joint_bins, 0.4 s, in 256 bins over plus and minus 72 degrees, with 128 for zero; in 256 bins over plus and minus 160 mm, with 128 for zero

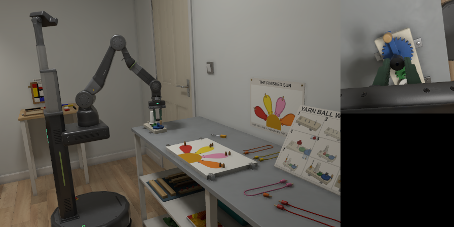R joints 20 42 93 -1 45 -94, 482 -226 91, 0 -1 -100, -96 26 0, 26. Torso joints 472. Base. Camera -229 -1999 551, 40 89 -22, 90 -42 -6

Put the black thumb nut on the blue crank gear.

128 129 128 128 127 128 43 128 128 128 128
